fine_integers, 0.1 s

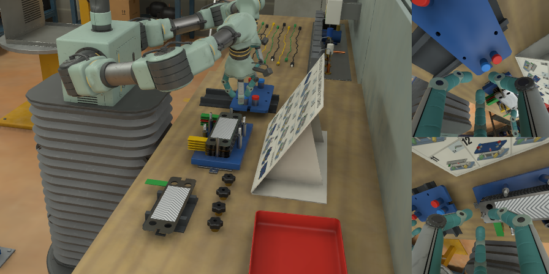R 490 -49 140, 1 29 -96, -74 -65 -20, 32, tips 0 -24 146, 21 12 146, -21 12 147. L 471 165 138, 0 -29 -96, 99 -12 4, 33, tips 0 25 146, 21 -12 146, -21 -13 147. Base. Camera 684 -1395 692, -19 87 -46, 97 22 1
48982,-4917,13987,-26257,11556,1593,3225,0,-2424,14631,2097,1188,14636,-2076,1209,14663,47070,16468,13814,21774,19266,-2787,3308,0,2467,14633,2096,-1231,14650,-2124,-1250,14692,0,0,0

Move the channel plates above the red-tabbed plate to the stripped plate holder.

47961,-11966,14004,-26632,7425,1442,3226,0,-2444,14637,2043,1174,14664,-2072,1231,14599,46666,10277,13829,24785,12578,-2388,3260,0,2400,14640,2110,-1179,14681,-2111,-1253,14697,15,-11,-1
